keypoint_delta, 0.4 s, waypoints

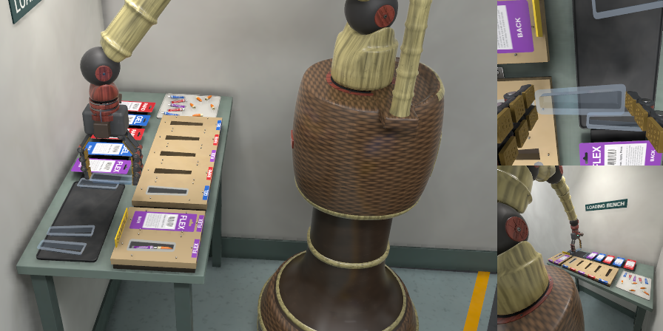R -302 778 1141, -1 100 0, -100 -1 5, 103. Camera 871, 2 54 84, 100 -3 0

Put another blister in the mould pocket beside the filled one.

R576497567498499502507502502
